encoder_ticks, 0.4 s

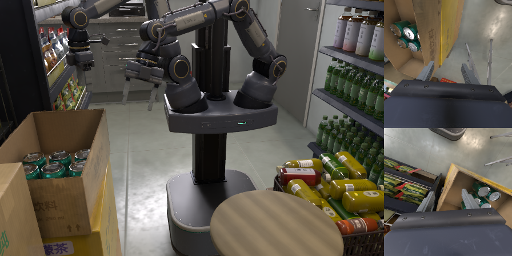R joints 61 -8 1 103 -11 68 6, 195 -524 463, 0 0 -100, 90 44 0, 68. L joints -65 63 -2 57 -18 57 73, 374 -348 448, 30 -28 -91, 1 96 -29, 68. Torso joints 374. Camera 1324 -333 793, -90 15 -41, 16 99 0
2739,1960,2059,3214,1927,2824,2122,68,1303,2764,2023,2693,1843,2692,2881,68,374

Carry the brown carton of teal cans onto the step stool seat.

2761,2034,2043,3177,1938,2777,2286,64,1241,2895,1999,2529,1829,2674,2948,64,374
